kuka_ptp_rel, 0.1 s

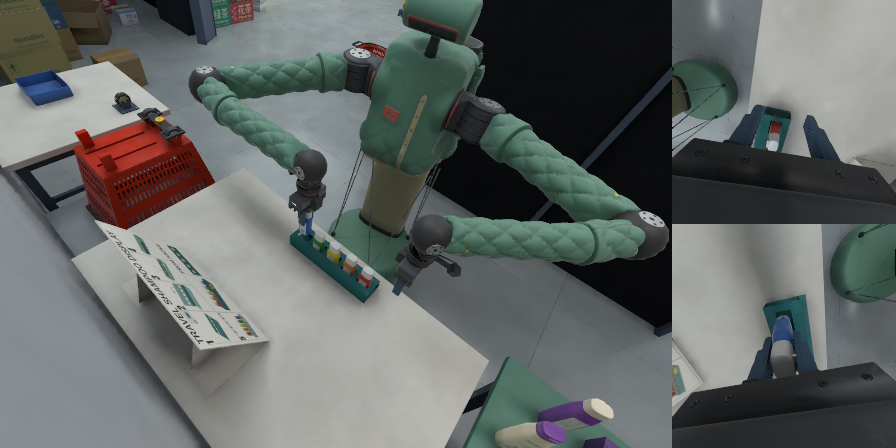R joints 88 39 -88 120 -92 91 -2, 643 -64 136, 1 0 -100, -99 13 -1, 26. L joints 99 59 -97 117 94 -89 140, 690 286 172, 0 0 -100, 99 -13 0, 58. Torso joints 601. Base. Camera 1187 278 891, -59 -26 -76, -53 84 12

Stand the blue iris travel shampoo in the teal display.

R: PTP_REL {A1 -0.31, A2 0.00, A3 -0.19, A4 0.02, A5 -0.39, A6 -0.19, A7 -0.23}
R: GRIP(20.1)
